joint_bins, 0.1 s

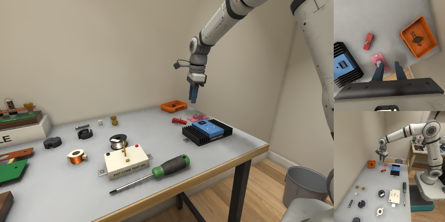R joints 19 24 92 6 58 -81, 603 -170 905, 12 5 -99, 85 -52 7, 30. Torso joints 341. Base. Camera 128 344 1107, 74 -57 -35, -62 -78 -3

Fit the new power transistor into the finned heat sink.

127 127 129 123 131 117 70 128 128 128 128
